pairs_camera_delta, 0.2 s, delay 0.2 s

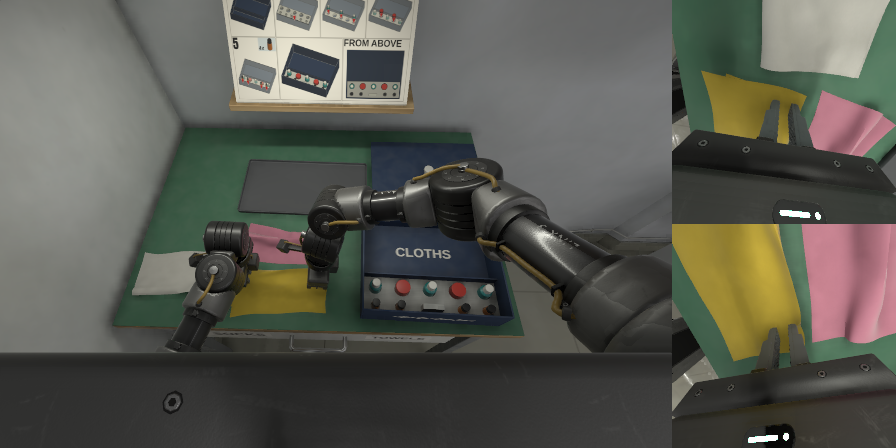R -53 138 814, -13 49 86, 2 -87 50, 14. L -233 134 817, -7 50 86, 3 -87 50, 14. Base. Head 0 60. Camera 788, 0 -50 -86

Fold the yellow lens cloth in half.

R: position x=+1 y=-4 z=-4 rotation rx=+0.1 ry=+0.1 rz=+0.0 grip=+1 | L: position x=+0 y=-4 z=-4 rotation rx=+0.2 ry=-0.1 rz=+0.0 grip=-1 | base forward=+0 left=+0 turn_left=+0.0 | head pan=+0.1 tilt=+0.0
